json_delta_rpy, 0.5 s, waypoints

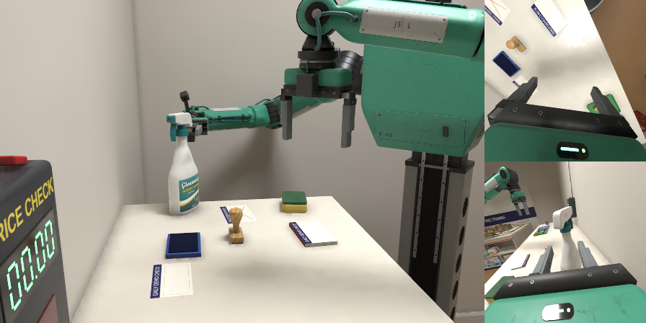R 465 -540 1100, 76 65 0, 65 -76 0, 50. L 634 -30 1171, 0 0 -100, 0 100 0, 110. Camera 1330 357 1322, -76 -61 -24, -62 78 -1

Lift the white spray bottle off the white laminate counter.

{"right": {"position": {"x": 12.8, "y": 10.2, "z": -4.4}}, "left": {"position": {"x": 0.0, "y": 0.0, "z": 0.1}, "rotation": {"roll": -0.1, "pitch": -0.1, "yaw": 0.0}}}
